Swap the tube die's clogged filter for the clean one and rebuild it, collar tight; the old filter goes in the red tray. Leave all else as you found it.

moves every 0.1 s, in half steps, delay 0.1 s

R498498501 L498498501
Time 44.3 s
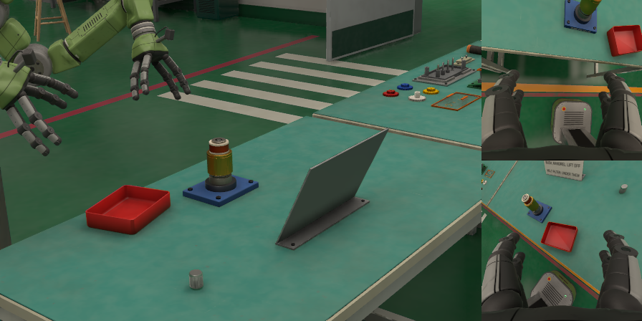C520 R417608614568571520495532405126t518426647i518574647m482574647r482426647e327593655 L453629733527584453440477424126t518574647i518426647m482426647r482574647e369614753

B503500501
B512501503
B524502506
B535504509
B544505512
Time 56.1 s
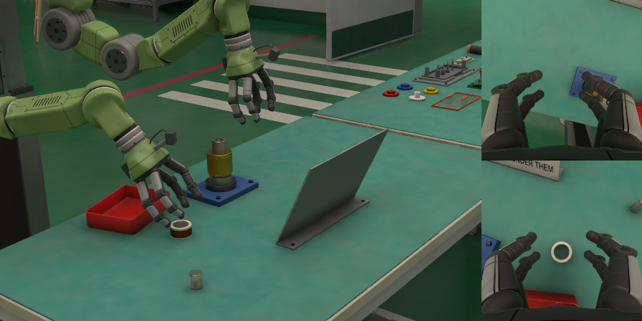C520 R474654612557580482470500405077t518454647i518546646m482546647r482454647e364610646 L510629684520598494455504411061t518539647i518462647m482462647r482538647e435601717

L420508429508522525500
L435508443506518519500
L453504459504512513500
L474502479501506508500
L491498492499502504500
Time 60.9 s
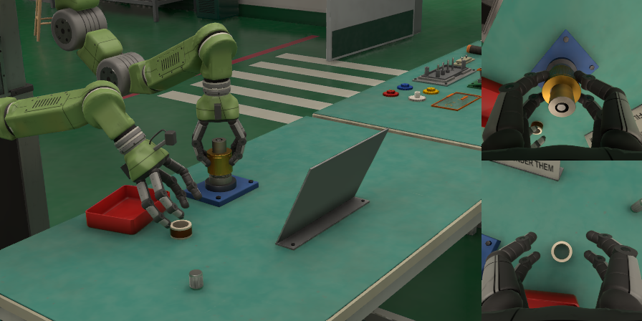C520 R473654612557580482470500405077t518454647i518546646m482546647r482454647e364611646 L491649667500600500599500516035t520525646i518474646m482473646r482526646e433612711

L497498499500388500500
L497498499500386500500
L497498499500386500500i501546474m501547474r501455475
L497498499500386500500i501546474m501547474r501455475
L498498501500388500500t498468484i501546474m501547474r501455475
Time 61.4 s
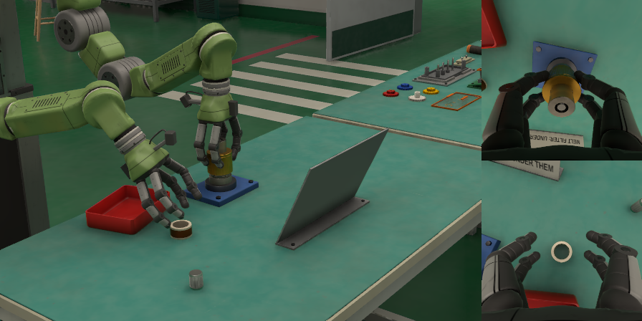C520 R473654612557580482470500405077t518454647i518546646m482546647r482454647e364611646 L491649667500600500540500592035t520525646i518474646m482473646r482526646e434614711

L498498501500386500500i501546475m501546475r501454476
L500498500500386500500i501546475m501546475r501455476
L500498500500386500500i501546475m501547475r501455476
L500498500500386500500t499467485i502546475m502547475r502454476
L500498500500386500500i502546475m502547475r502455476
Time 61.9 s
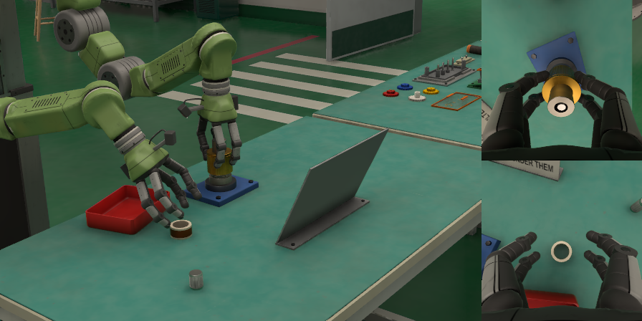C520 R473654612557580482470500405077t518454647i518546646m482546647r482454647e364611646 L490649667500600500444500583035t519525646i518474646m482473646r482526646e434614711

L500498500500386500500i502546475m502546475r502454476
L498498501500388500500t499483494i501526491m501526491r501474491
L498498501500390500500t499500500i500501500m500501500r500499500
L498498501500414500500t500501500i500499500m500499500r500501500
L498498501500456500500t500501500i500499500m500499500r500501500
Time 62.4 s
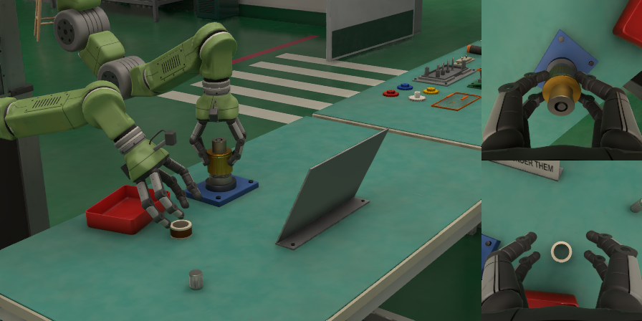C520 R473654612557580482470500405077t518454647i518546646m482546647r482454647e364611646 L491648667500600500400500499039t519527646i518472646m482472646r482528646e434614711

L498500501t500501500i500499500m500499500r500501500
Lt500502500i500498500m500498500r500501500e494484506
Lt500506500i500494500m500495500r500506500e494484506
Lt499507500i500493500m500494500r500506500e494484506
L498498501500524500500t499504500i500495500m500496500
L498498501500568500500i500498500r500502500
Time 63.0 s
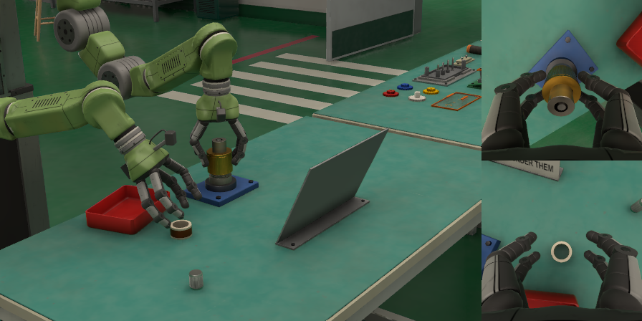C520 R473654612557580482470500405077t518454647i518546646m482546647r482454647e364611646 L491649667500600500401500488051t519534646i518467646m482466646r482534646e434614711

L499498503499602498500
L498498501500616500500
L498498501500616500500
L498498501500616500500
L498498501500616500500
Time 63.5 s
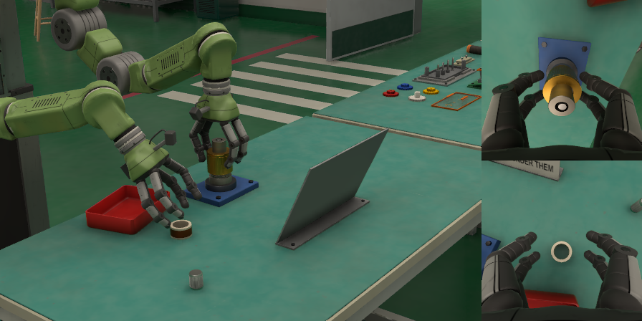C520 R473654612557580482470500405077t518454647i518546646m482546647r482454647e364611646 L491648667500600500424500565054t518535646i518465646m482465646r482535646e433611711

L498498501500616500500
L498500501500616500500
L499500503500616500500
L498498501500616500500
L498498501500618500500
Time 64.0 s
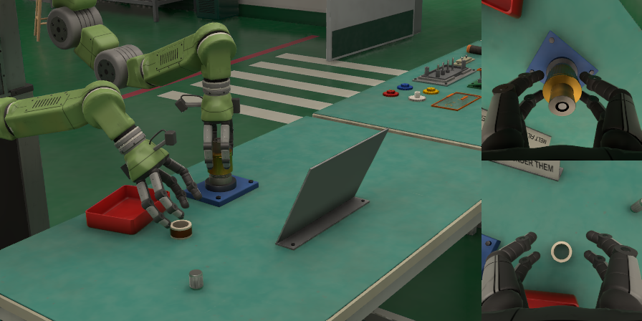C520 R473654612557580482470500405077t518454647i518546646m482546647r482454647e364611646 L491649667500600500516500599054t518535646i518465646m482465646r482535646e432607712

L498498501500618500500
L498498501500616500500
L498498501500616500500
L496500501500616500500
L498498501500616500500
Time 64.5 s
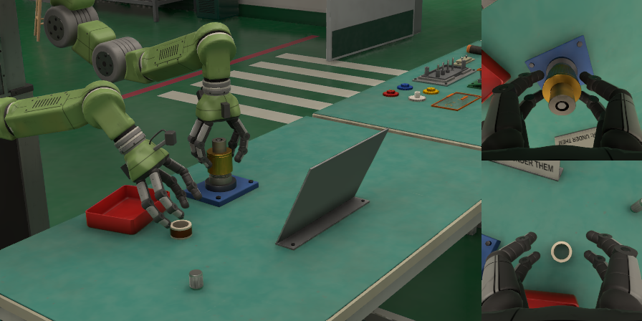C520 R473654612557580482470500405077t518454647i518546646m482546647r482454647e364611646 L491648667500600500593500536054t518535646i518465646m482465646r482535646e431602713

L498498501500616500500
L498498501500618500500
L498500501500616500500
L499498503499616498500
L498498501498616501500
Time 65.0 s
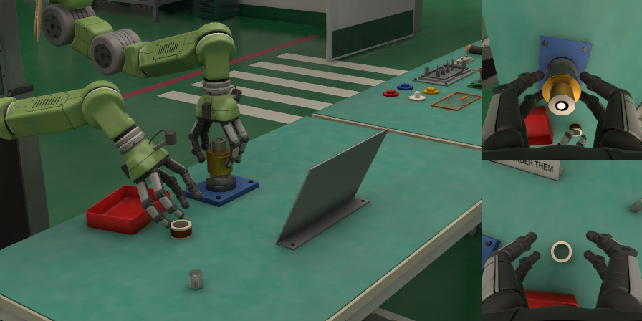C520 R473654612557580482470500405077t518454647i518546646m482546647r482454647e364611646 L491649667500600501579501438054t518535646i518465646m482465646r482535646e431597713

L498498501500616500500
L498498501500618500500e500496500
Re502496499 L498498501500618500500e500506500
L498500501500616500500
L498498501498616501500t500496500i500505500m500505500r500495500e500500500
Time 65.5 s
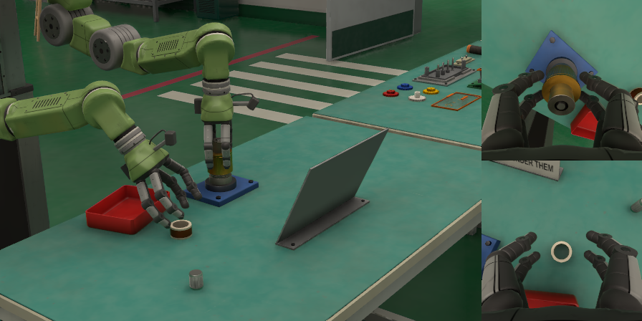C520 R473654612557580482470500405077t518454647i518546646m482546647r482454647e364611646 L491649667500600501487500401054t518535646i518465646m482465646r482535646e430595713

L497500503500616500500
L499498503500592500500t500496500i500505500m500505500
L498496501500548500500t500496500i500505500m500505500r500495500
Lt500496500i500505500m500505500r500495500
Lt500501500i500500501m500499500
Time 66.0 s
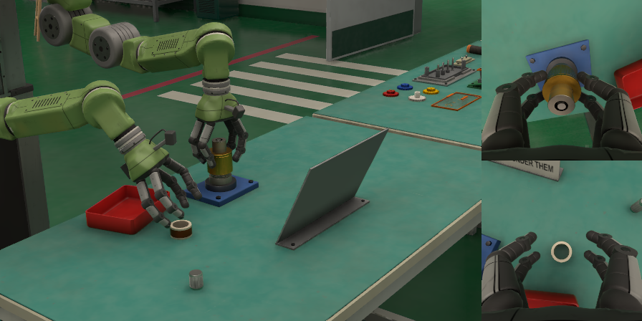C520 R473654612557580482470500405077t518454647i518546646m482546647r482454647e364611646 L491648667500600500418500442044t518530646i518470646m482470646r482530646e430594714

L498500501500500500500t500489497i500518495m500518495r500483495
L498500501500476500500t500475491i500536485m500536485r500465486
L498498501500432500500t500466485i500548474m500548474r500453475
L498498501500398500500m500546475
R498498501 L498496501499384498500
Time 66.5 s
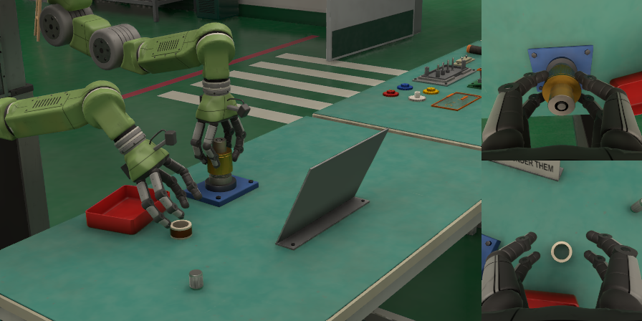C520 R473654612557580482470500405077t518454647i518546646m482546647r482454647e364611646 L491649667500600500439500421038t519527645i518473646m482474646r482527646e430595714

L500496500499382498500
L500496500500382500500
L500496500500384500500
L500496500500384500500
L500496500500384500500
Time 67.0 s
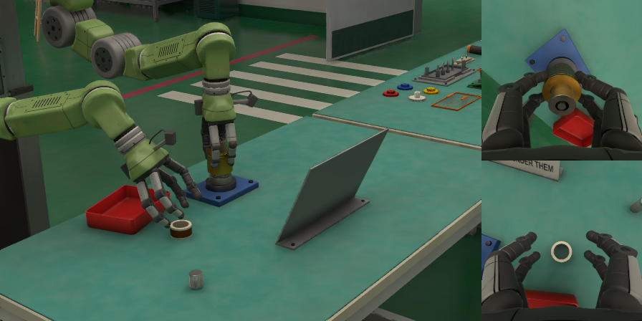C520 R473654612557580482470500405077t518454647i518546646m482546647r482454647e364611646 L490648667500600500536500407037t519526645i518473646m482474646r482526646e431600713

L500496500500382500500
L498496501502382499500
L498496501502382499500
L498496501500384500500
L498496501500384500500
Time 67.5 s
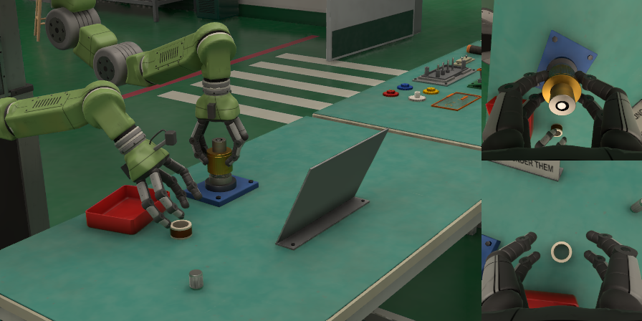C520 R473654612557580482470500405077t518454647i518546646m482546647r482454647e364611646 L491648667500600500599500485037t520526645i518473646m482474646r482526646e432605712

L498496501500384500500
L498496501500384500500e503508497
L498496501500382500500e504500499
L498496501500384500500e504494499
L498494501500382500500e504496499
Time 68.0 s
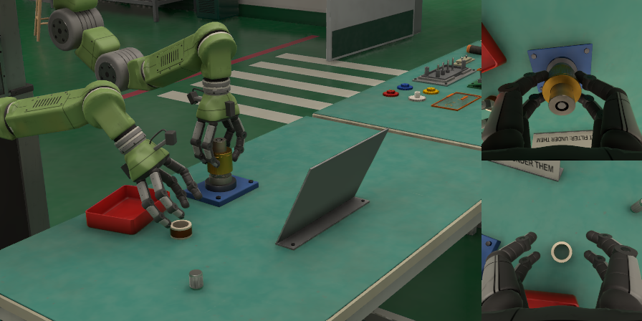C520 R473654612557580482470500405077t518454647i518546646m482546647r482454647e364611646 L491648667500600500564500577037t520526645i518473646m482474646r482526646e432609712

L496494501500382500500e504494499
L496494501500384500500e504496499
L496494501500384500500e504496499
L496494501500384500500i501546475m501544476r501455476e503496497
L497492499500382500500e504496499
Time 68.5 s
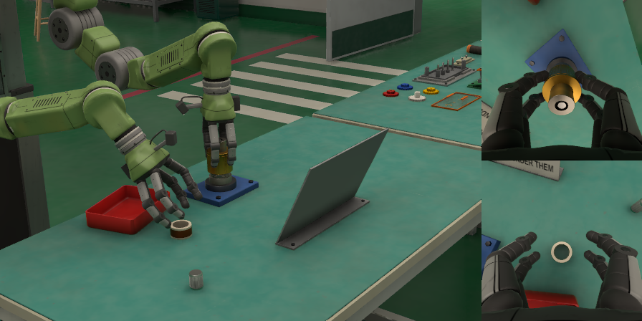C520 R473654612557580482470500405077t518454647i518546646m482546647r482454647e364610647 L491648667500600500467500594037t520526645i518473646m482474646r482526646e432608712

L497492499500384500500e504496499
L497492499500384500500i501546475m501544476r501455476e504496499
L497492499500384500500i501546475m501544476r501455476e503500497
L497492499499382498500i501546475m501544476r501455476e503506497
Re502504499 L497492499499408498500i501546475m501544476r501455476e505510496
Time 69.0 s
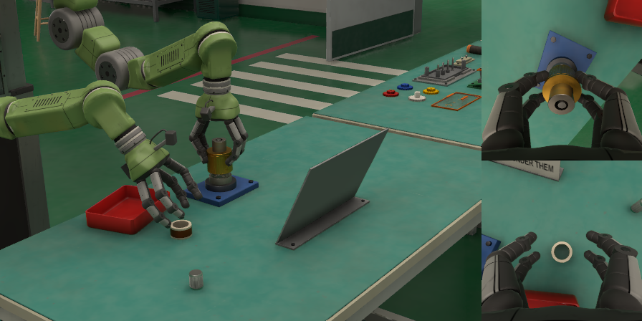C520 R473654612557580482470500405077t518454647i518546646m482546647r482454647e364610647 L491648667500600500402500520037t520527645i518473646m482474646r482526646e432608712

L497492499500452500500i501546475m501544476r501455476
Li502546474m502544476r502455475
Li502546474m502545476r502455475
Li502546474m502544476r502455475
Lt499483495i501526491m501525491r501475491
L497496499t500501500i500501500m500501500r500499500
Li500499500m500499500r500501500
Lt500501500i500499500m500499500r500501500
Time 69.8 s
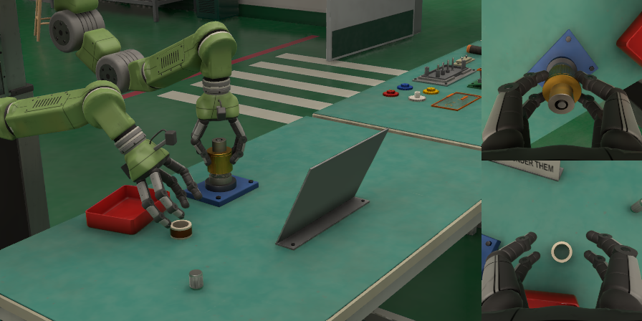C520 R473654612557580482470500405077t518454647i518546646m482546647r482454647e364611647 L491648667500600500401500488039t520528646i518472646m482473646r482528646e433610712

Lt500501500i500499500m500499500r500501500
Lt500502500i500498500m500499500r500501500
Lt499505500i500495500m500495500r500505500
Lt499505501m500494500r500506500
L498500501500524500500
L499500503500568500500m500498500r500502500
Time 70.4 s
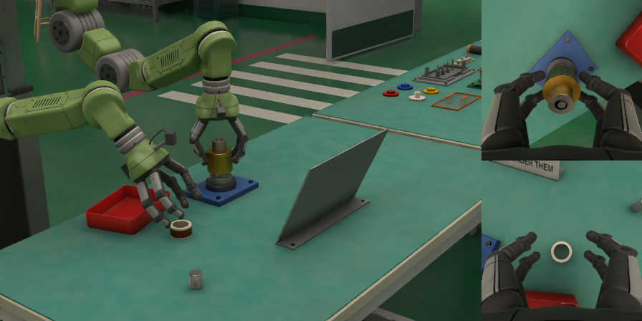C520 R473654612557580482470500405077t518454647i518546646m482546647r482454647e364611646 L491648667500600500401500489052t519534646i518466646m482466646r482534646e433610711

L499500503500602500500
L498498501500616500500
L498498501500616500500
L498498501500618500500
L496500501500616500500
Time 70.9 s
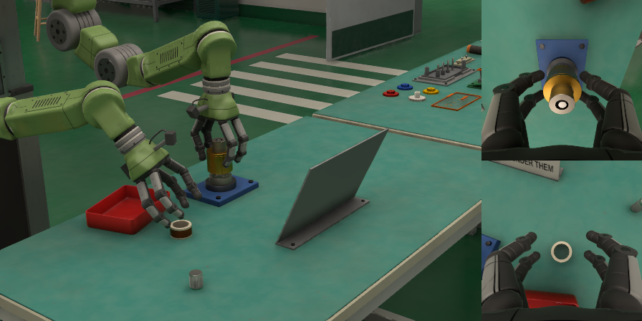C520 R473654612557580482470500405077t518454647i518546646m482546647r482454647e364611646 L491648667500600500431500572053t519535647i518465646m482465646r482535646e432606712

L498500501500616500500
Re502502499 L498498501500616500500e497476503
L498498501500616500500
L498498501500616500500
L498500501500616500500
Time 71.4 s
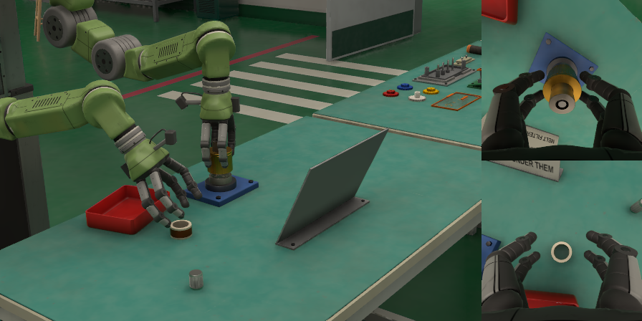C520 R473654612557580482470500405077t518454647i518546646m482546647r482454647e364611646 L491648667500600500527500596053t519535647i518465646m482465646r482535646e431601713

L498498501500616500500
L498500501500618500500
Re502502499 L498498501500618500500e499476503
L498498501500616500500
L499498503500616500500e498490501
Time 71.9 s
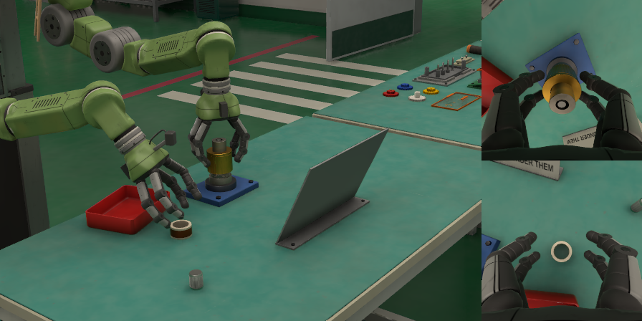C520 R473654612557580482470500405077t518454647i518546646m482546647r482454647e364611646 L491648667500600500597500526053t519535647i518465646m482465646r482535646e430596713

L498500501500616500500e500504500
L498498501500616500500
Re500490500 L498498501500618500500e500502500
L498498501500618500500
L498498501498616501500e500502500
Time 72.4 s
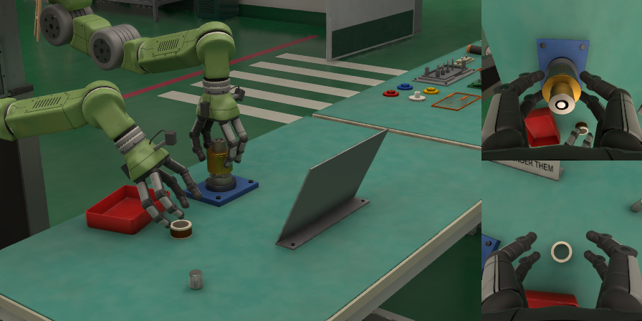C520 R473654612557580482470500405077t518454647i518546646m482546647r482454647e364611646 L491648667500600500572501430053t519535647i518465646m482465646r482535646e430595713

L496498501500616500500
Re502500499 L498498501499616498500e500504500
L498498501499618498500
L499500503500616500500e501500502
Re502500499 L498498501500616500500t500495500i500505500m500505500r500495500e504504499
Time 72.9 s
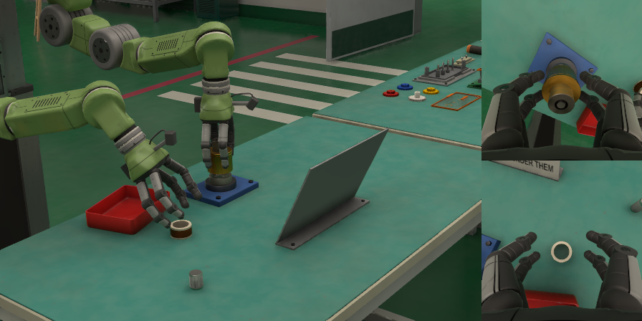C520 R473654612557580482470500405077t518454647i518546646m482546647r482454647e364611646 L491648667500600500477500403053t519535647i518465646m482465646r482535646e430595714

L498500501500616500500
L498498501500592500500t500495500i500505500m500505500r500495500
L498498501500550500500t500495500i500505500m500505500r500495500
Lt500495500i500505500m500505500r500495500
Lt500499500i500501500m500499500r500495500
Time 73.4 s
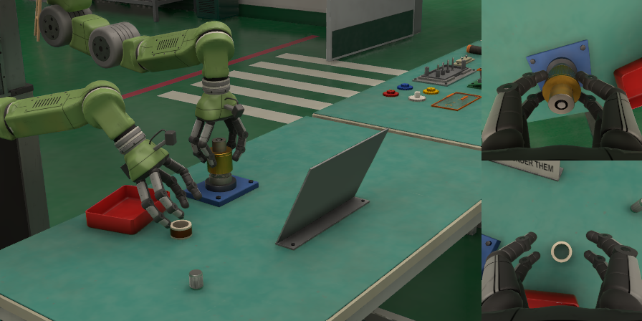C520 R473654612557580482470500405077t518454647i518546646m482546647r482454647e364611646 L491648667500600500418500443041t519529647i518471647m482470647r482530647e430594714

L498500501500474500500t500487496i500518495m500518495r500482495
L498500501500430500500t500474490i500536485m500536485r500465485
L499498503500396500500t500465483i500548473m500549473r500454474
L498498501500384500500t499467484i500547474m500547475r500455475
L498498501500384500500
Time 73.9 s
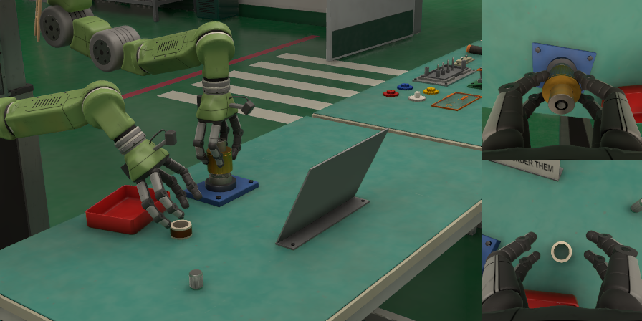C520 R473654612557580482470500405077t518454647i518546646m482546647r482454647e364611646 L491648667500600500457500410035t520525646i518474646m482473646r482526646e430596714

L498496501500384500500i500546475
L498496501500384500500
L498496501500382500500
L498496501500384500500
L498496501500384500500
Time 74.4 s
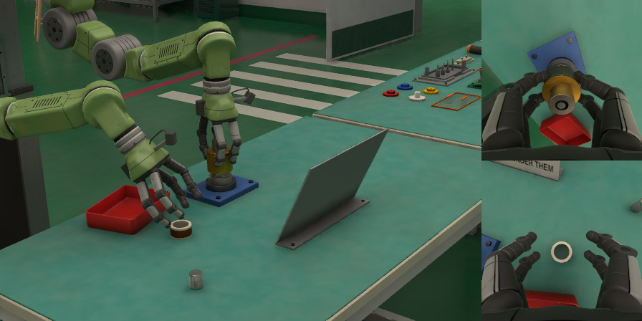C520 R473654612557580482470500405077t518454647i518546646m482546647r482454647e364611646 L491648667500600500555500417035t519525646i518474646m482473646r482526646e431601713

L498496501500382500500
L498496501500384500500
L497496499500384500500
L497496499500384500500
L497496499500382500500e501508497
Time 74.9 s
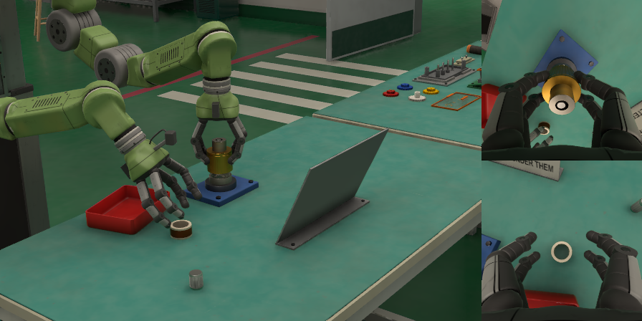C520 R473654612557580482470500405077t518454647i518546646m482546647r482454647e364611646 L491648667500600500600500505035t519525646i518473646m482473646r482526646e432606712

L497496499500384500500
L497496499500384500500e503498497
L497496499500384500500e504496499
L497496499500382500500e504494499
L497494499500384500500e504496499
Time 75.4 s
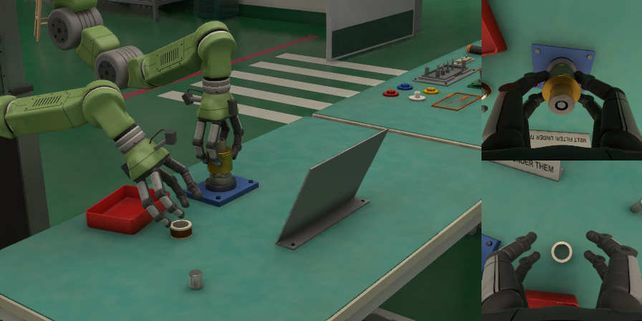C520 R473654612557580482470500405077t518454647i518546646m482546647r482454647e364610647 L491648667500600500547500588035t519525646i518474646m482473646r482526646e432608712

L498494501500384500500e504496499
L498494501500384500500e504498499
L498494501500382500500e504498499
L498492501500382500500e503496497
L498492501500382500500e503496497
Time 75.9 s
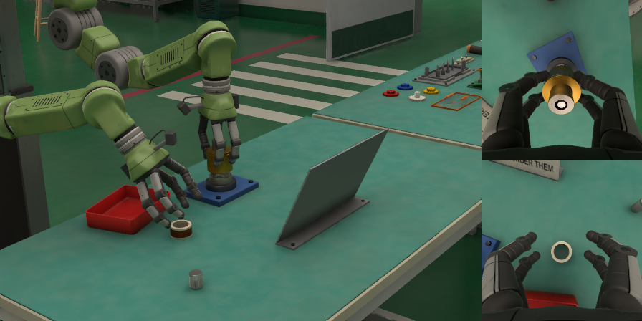C520 R473654612557580482470500405077t518454647i518546646m482546647r482454647e364610647 L491648667500600500448500585035t519525646i518474646m482473646r482526646e432608712

L500492500500384500500e505498496
L498492501500384500500e503500497
L498492501502384499500
L498492501502408499500
L498492501500452500500
